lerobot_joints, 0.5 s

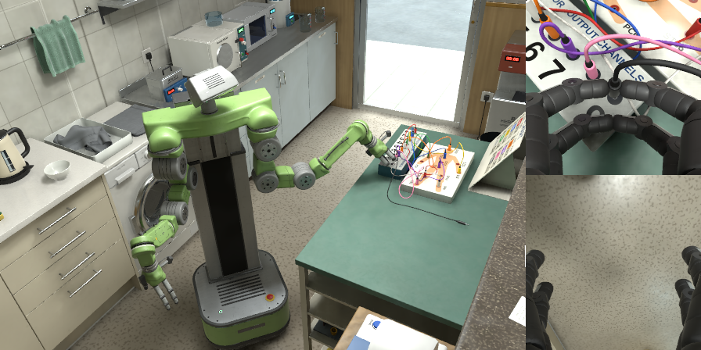R joints 26 -37 95 56 114 157 59, 396 -342 751, -2 3 -100, 87 48 0, 126, tips 18 -74 147, 18 74 147, -18 74 147, -18 -74 147. L joints 88 -6 73 64 36 -108 123, 103 771 883, 4 66 -75, 100 -7 -1, 7, tips 18 12 131, 18 -11 131, -18 -6 130, -18 6 130. Torso joints 517. Base. Camera 1692 -176 2111, -80 17 -57, 27 96 -9
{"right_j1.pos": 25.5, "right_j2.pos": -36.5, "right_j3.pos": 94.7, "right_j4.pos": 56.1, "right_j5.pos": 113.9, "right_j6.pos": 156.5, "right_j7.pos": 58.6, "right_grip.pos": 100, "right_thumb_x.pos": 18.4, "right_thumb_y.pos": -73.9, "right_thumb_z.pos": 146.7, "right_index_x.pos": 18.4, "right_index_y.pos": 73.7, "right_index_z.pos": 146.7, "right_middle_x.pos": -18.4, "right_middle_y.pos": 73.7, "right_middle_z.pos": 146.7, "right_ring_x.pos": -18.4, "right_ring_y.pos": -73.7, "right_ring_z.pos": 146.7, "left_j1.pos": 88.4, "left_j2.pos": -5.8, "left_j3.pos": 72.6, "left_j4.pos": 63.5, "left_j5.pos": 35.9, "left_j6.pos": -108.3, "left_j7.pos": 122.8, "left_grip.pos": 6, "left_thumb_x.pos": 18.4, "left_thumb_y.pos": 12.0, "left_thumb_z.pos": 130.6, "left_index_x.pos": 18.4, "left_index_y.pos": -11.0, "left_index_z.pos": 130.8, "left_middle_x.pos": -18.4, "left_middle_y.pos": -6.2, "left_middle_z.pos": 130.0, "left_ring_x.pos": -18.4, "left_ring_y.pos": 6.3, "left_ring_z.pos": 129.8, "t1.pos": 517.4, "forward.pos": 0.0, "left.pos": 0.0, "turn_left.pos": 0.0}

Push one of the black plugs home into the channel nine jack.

{"right_j1.pos": 25.5, "right_j2.pos": -36.5, "right_j3.pos": 94.6, "right_j4.pos": 56.1, "right_j5.pos": 113.9, "right_j6.pos": 156.5, "right_j7.pos": 58.6, "right_grip.pos": 100, "right_thumb_x.pos": 18.4, "right_thumb_y.pos": -73.8, "right_thumb_z.pos": 146.7, "right_index_x.pos": 18.4, "right_index_y.pos": 73.6, "right_index_z.pos": 146.7, "right_middle_x.pos": -18.4, "right_middle_y.pos": 73.6, "right_middle_z.pos": 146.7, "right_ring_x.pos": -18.4, "right_ring_y.pos": -73.6, "right_ring_z.pos": 146.7, "left_j1.pos": 88.1, "left_j2.pos": -5.9, "left_j3.pos": 72.4, "left_j4.pos": 63.5, "left_j5.pos": 35.6, "left_j6.pos": -107.9, "left_j7.pos": 122.8, "left_grip.pos": 0, "left_thumb_x.pos": 18.4, "left_thumb_y.pos": 10.0, "left_thumb_z.pos": 129.6, "left_index_x.pos": 18.4, "left_index_y.pos": -6.8, "left_index_z.pos": 128.8, "left_middle_x.pos": -18.4, "left_middle_y.pos": -4.1, "left_middle_z.pos": 129.1, "left_ring_x.pos": -18.4, "left_ring_y.pos": 3.9, "left_ring_z.pos": 128.7, "t1.pos": 517.4, "forward.pos": -0.1, "left.pos": 0.2, "turn_left.pos": 0.0}
